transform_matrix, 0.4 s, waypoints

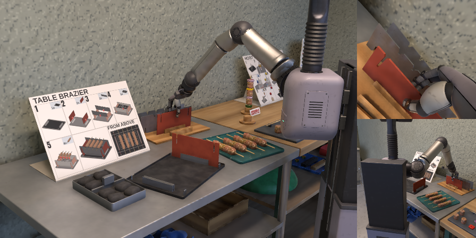R 523 -454 89, 0 0 -100, 71 -70 0, 21, tips 12 23 104, 20 56 106, 5 56 106, -9 34 55. Base. Camera 375 1358 641, 7 -95 -30, -100 -8 2
matrix: 0.702 0.712 0.002 0.523 0.712 -0.702 0.003 -0.454 0.003 0.000 -1.000 0.089; gripper: 0.021; thumb: 0.012 0.023 0.104; index: 0.020 0.056 0.106; middle: 0.005 0.056 0.106; ring: -0.009 0.034 0.055
base: 0.000 0.000 0.000

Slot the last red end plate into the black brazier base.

matrix: 0.702 0.713 0.003 0.523 0.713 -0.702 0.002 -0.454 0.004 0.000 -1.000 0.083; gripper: 0.004; thumb: 0.013 0.030 0.104; index: 0.020 0.046 0.106; middle: 0.005 0.046 0.106
